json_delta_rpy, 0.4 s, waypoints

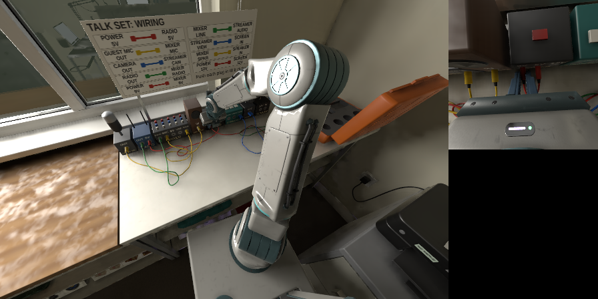R 590 1 50, 48 5 -88, 11 -99 0, 10. Base. Camera -2 125 548, 62 -21 -75, -32 -95 0

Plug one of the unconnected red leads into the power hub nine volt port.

{"arm": {"grip": 0.23}, "base": {"forward": -0.3, "left": 0.0, "turn_left": 0.0}}
